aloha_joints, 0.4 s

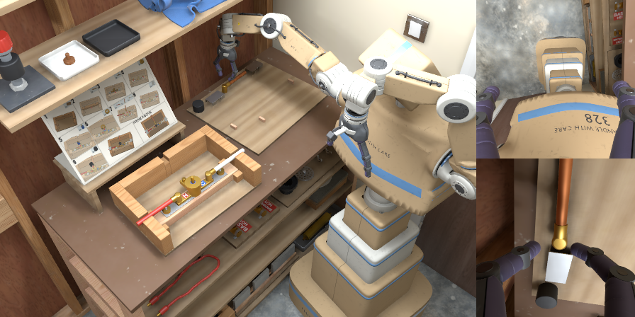R joints -4 109 -52 47 -44 54 -43, 136 -802 85, 12 -2 -99, -31 95 -5, 34, tips 0 -26 146, 0 25 146. L joints 170 -11 -124 76 -66 87 -100, 279 44 396, 0 0 -100, 0 -100 0, 126, tips 0 75 146, 0 -74 147. Torso joints 487. Base. Camera 1047 672 1446, -37 -57 -74, -81 58 -4
[2.967, -0.198, -2.171, 1.319, -1.159, 1.512, -1.746, 1.00, 0.000, 0.075, 0.146, 0.000, -0.074, 0.147, -0.069, 1.910, -0.901, 0.826, -0.763, 0.942, -0.754, 0.27, 0.000, -0.026, 0.146, 0.000, 0.025, 0.146, 0.487, 0.000, 0.000, 0.000]

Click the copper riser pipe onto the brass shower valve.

[2.967, -0.199, -2.172, 1.318, -1.158, 1.513, -1.746, 1.00, 0.000, 0.075, 0.146, 0.000, -0.074, 0.147, -0.443, 1.827, -0.759, 0.646, -0.543, 1.160, -0.607, 0.27, 0.000, -0.026, 0.146, 0.000, 0.024, 0.146, 0.487, 0.000, 0.000, 0.000]
